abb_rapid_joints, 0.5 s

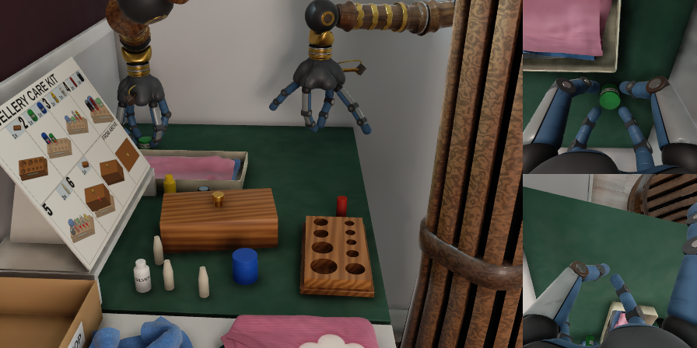R joints 40 48 -103 111 46 -95 -34, 505 -28 100, 0 0 -100, -32 95 0, 10, tips 0 -15 179, 146 0 157, 0 15 179, -146 0 157. L joints 37 65 -98 55 73 -70 -58, 800 340 48, 0 0 -100, -15 99 0, 57, tips 0 38 179, 38 0 179, 0 -39 179, -39 0 179. Torso joints 505. Base. Camera -606 882 652, 75 -49 -44, -55 -83 -1
T_ROB_R: MoveAbsJ [39.8,48.1,-102.7,111.1,46.4,-94.9,-34.5], vmax, fine, tool0;
T_ROB_R: g_MoveTo 9.7;
T_ROB_R: Set_thumb [0.0,-14.6,178.7];
T_ROB_R: Set_index [145.6,0.0,157.2];
T_ROB_R: Set_middle [0.1,14.7,178.9];
T_ROB_R: Set_ring [-145.8,-0.3,157.1];
T_ROB_L: MoveAbsJ [37.1,65.0,-98.0,55.3,72.6,-69.8,-58.2], vmax, fine, tool0;
T_ROB_L: g_MoveTo 57.4;
T_ROB_L: Set_thumb [0.0,38.4,178.9];
T_ROB_L: Set_index [38.2,-0.2,179.0];
T_ROB_L: Set_middle [-0.3,-38.7,178.9];
T_ROB_L: Set_ring [-38.8,0.0,178.7];
Set_torso [504.8];
Set_base [0.0,0.0,0.0];

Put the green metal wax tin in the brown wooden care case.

T_ROB_R: Set_thumb [0.0,-15.4,179.5];
T_ROB_R: Set_index [145.6,0.0,157.1];
T_ROB_R: Set_middle [0.1,15.0,178.8];
T_ROB_R: Set_ring [-145.9,-0.3,157.0];
T_ROB_L: MoveAbsJ [36.8,64.5,-97.6,54.2,72.9,-69.4,-59.2], vmax, fine, tool0;
T_ROB_L: g_MoveTo 56.3;
T_ROB_L: Set_thumb [0.0,36.9,179.0];
T_ROB_L: Set_index [36.9,-0.2,179.1];
T_ROB_L: Set_middle [-0.3,-37.1,179.0];
T_ROB_L: Set_ring [-38.0,0.0,178.8];
